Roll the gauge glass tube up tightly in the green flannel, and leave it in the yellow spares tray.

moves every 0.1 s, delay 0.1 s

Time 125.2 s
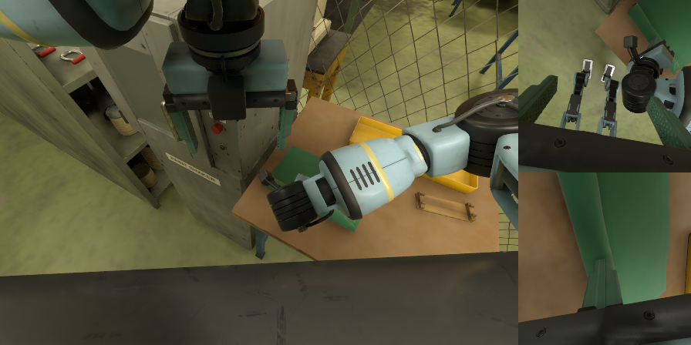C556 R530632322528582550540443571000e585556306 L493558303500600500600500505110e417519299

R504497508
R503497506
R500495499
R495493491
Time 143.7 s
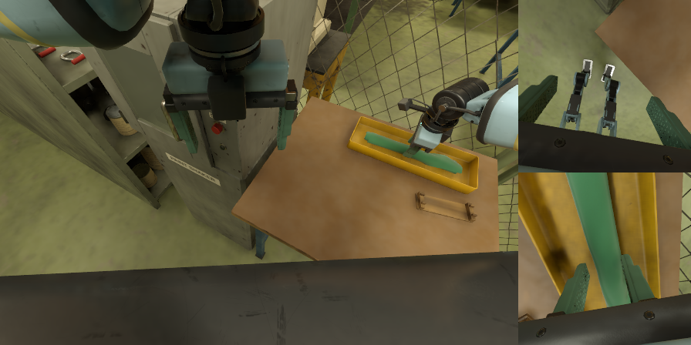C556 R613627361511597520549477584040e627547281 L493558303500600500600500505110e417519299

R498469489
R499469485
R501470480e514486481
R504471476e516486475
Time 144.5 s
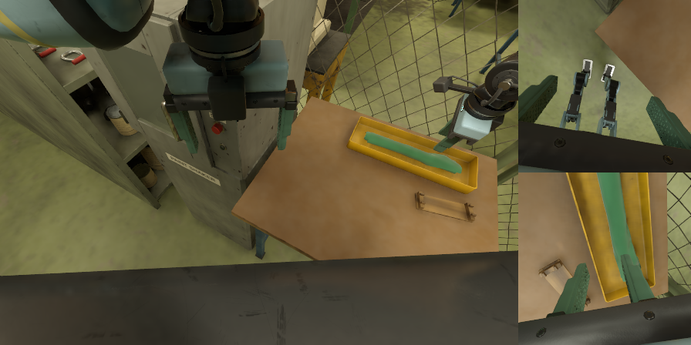C556 R614604346511597520549477584040e638538265 L493559303501600500600500505110e417519299

R500499499
hold
hold
R500500500
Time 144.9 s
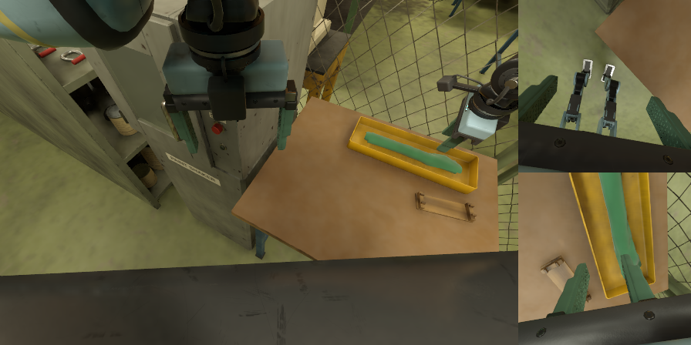C556 R614604345511597520549477584040e638538264 L493558303500600500600500505110e417519299

hold
hold
hold
hold
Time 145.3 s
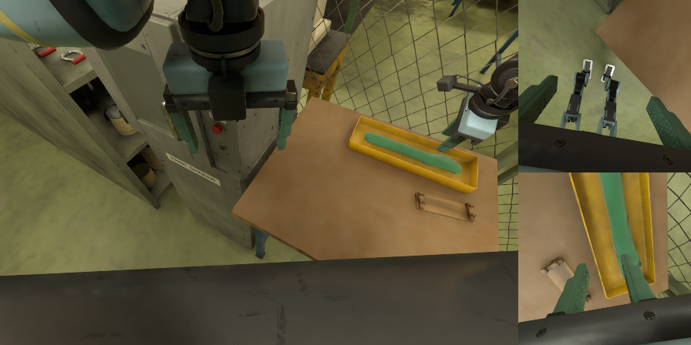C556 R614603345511597519549477584040e638538264 L493558303500600500600500505110e417519299

done
